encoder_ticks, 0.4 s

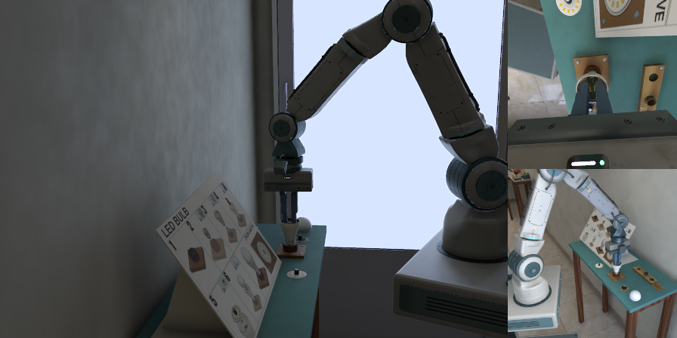R joints -37 20 -21 119 11 43 75, 457 132 848, -1 0 -100, 92 39 -1, 10. Torso joints 410. Camera -215 1297 1276, 54 -81 -22, -84 -55 -3
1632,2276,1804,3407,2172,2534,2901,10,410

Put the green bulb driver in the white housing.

1632,2276,1804,3407,2173,2534,2901,25,410
